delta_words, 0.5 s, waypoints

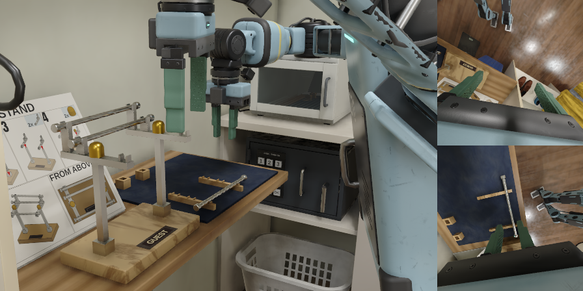R 19 288 1113, 1 100 0, 88 -1 -48, 30. L -37 127 597, 0 100 0, -17 0 -98, 110. Base. Camera 462, 0 28 96, 100 -2 0

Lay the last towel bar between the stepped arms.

R right 36 down 66 away 56 cw 1 L left 1 down 1 tipaway 0 B500500500
